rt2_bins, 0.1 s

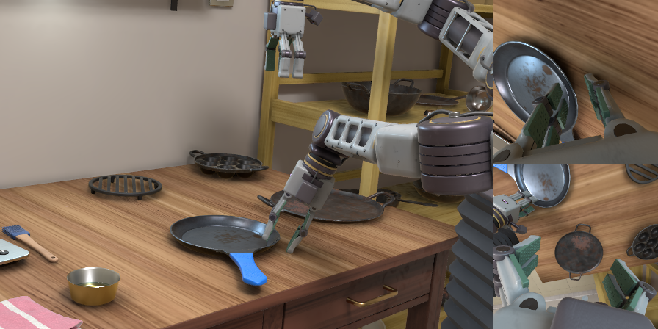R 440 -548 320, 0 0 -100, 0 -100 0, 112. L 476 -319 28, 35 -13 -93, -86 33 -38, 40. Camera 881 1061 499, -22 -95 -23, -97 21 8

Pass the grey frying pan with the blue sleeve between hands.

0 128 128 128 128 128 128 0 127 128 130 128 128 128 163
